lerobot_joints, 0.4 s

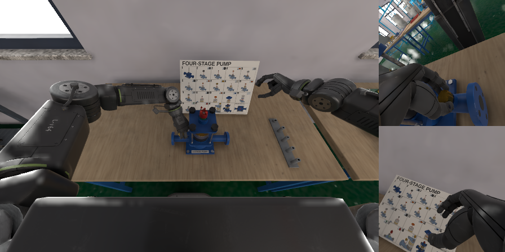R joints 80 87 -89 120 68 -20 51, 517 -283 1092, 30 50 -81, 94 0 34, 38, tips 13 14 104, 20 65 105, 5 64 105, -8 34 55, -17 33 50. L joints 81 22 -110 80 125 -70 -103, 428 42 887, -1 0 -100, 85 53 -1, 20, tips 14 -23 104, 21 -55 106, 5 -57 106, -8 -35 47, -18 -35 43. Torso joints 782. Base. Head 0 57. Camera 124 -1 1439, 54 0 -84, 0 -100 0
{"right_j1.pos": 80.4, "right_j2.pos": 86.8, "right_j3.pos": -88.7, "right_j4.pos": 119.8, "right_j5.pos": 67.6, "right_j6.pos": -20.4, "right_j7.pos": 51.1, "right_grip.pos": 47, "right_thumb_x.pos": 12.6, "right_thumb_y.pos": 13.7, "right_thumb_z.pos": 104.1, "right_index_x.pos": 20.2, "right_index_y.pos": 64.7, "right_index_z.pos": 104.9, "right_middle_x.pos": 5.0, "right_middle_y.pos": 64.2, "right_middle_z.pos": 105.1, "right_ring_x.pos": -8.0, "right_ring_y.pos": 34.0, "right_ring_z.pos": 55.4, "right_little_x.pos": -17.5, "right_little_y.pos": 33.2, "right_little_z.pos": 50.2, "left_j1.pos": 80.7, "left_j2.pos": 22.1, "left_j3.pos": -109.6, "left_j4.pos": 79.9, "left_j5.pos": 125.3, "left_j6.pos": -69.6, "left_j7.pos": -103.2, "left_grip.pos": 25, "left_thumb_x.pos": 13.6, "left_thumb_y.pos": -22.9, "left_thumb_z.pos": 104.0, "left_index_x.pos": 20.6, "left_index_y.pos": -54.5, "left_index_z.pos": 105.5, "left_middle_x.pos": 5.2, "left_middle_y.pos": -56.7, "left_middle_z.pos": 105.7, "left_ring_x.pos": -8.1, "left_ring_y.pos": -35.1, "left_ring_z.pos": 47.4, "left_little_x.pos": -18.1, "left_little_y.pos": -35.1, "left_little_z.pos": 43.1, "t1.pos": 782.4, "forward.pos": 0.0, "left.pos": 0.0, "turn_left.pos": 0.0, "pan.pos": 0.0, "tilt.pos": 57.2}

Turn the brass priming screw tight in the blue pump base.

{"right_j1.pos": 80.3, "right_j2.pos": 86.7, "right_j3.pos": -88.8, "right_j4.pos": 119.7, "right_j5.pos": 67.5, "right_j6.pos": -20.2, "right_j7.pos": 51.1, "right_grip.pos": 48, "right_thumb_x.pos": 12.7, "right_thumb_y.pos": 13.5, "right_thumb_z.pos": 104.1, "right_index_x.pos": 20.1, "right_index_y.pos": 64.9, "right_index_z.pos": 104.9, "right_middle_x.pos": 4.9, "right_middle_y.pos": 64.2, "right_middle_z.pos": 105.0, "right_ring_x.pos": -8.0, "right_ring_y.pos": 34.8, "right_ring_z.pos": 55.1, "right_little_x.pos": -17.3, "right_little_y.pos": 33.2, "right_little_z.pos": 50.3, "left_j1.pos": 87.5, "left_j2.pos": 33.9, "left_j3.pos": -120.2, "left_j4.pos": 100.7, "left_j5.pos": 114.8, "left_j6.pos": -29.9, "left_j7.pos": -52.6, "left_grip.pos": 33, "left_thumb_x.pos": 13.3, "left_thumb_y.pos": -19.2, "left_thumb_z.pos": 104.5, "left_index_x.pos": 20.7, "left_index_y.pos": -58.9, "left_index_z.pos": 105.8, "left_middle_x.pos": 5.8, "left_middle_y.pos": -61.1, "left_middle_z.pos": 105.9, "left_ring_x.pos": -8.3, "left_ring_y.pos": -34.6, "left_ring_z.pos": 47.9, "left_little_x.pos": -17.9, "left_little_y.pos": -35.1, "left_little_z.pos": 43.1, "t1.pos": 783.5, "forward.pos": -0.1, "left.pos": -0.1, "turn_left.pos": 0.0, "pan.pos": -0.1, "tilt.pos": 57.2}
